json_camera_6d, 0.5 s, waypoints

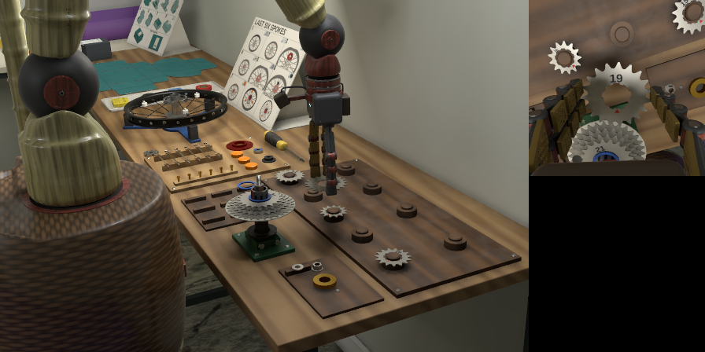R 121 3 1396, 6 92 38, 12 37 -92, 80. Camera 1487, -6 -92 -38
{"arm": {"position": [0.121, 0.003, 1.396], "rotation": [0.990, -0.104, 0.091, 0.124, 0.371, -0.921], "gripper": 0.080}}

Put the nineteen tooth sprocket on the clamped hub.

{"arm": {"position": [0.018, -0.042, 1.388], "rotation": [0.932, -0.185, 0.312, 0.358, 0.338, -0.870], "gripper": 0.074}}
